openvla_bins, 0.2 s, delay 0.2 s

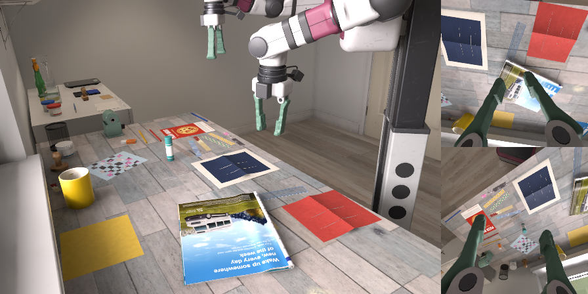R -13 -313 1141, 5 92 39, -28 39 -88, 100. L 124 -51 856, 3 89 46, 76 28 -58, 35. Camera 513, -5 -92 -39

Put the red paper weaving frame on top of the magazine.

128 128 128 128 128 128 255 149 158 129 126 86 107 83
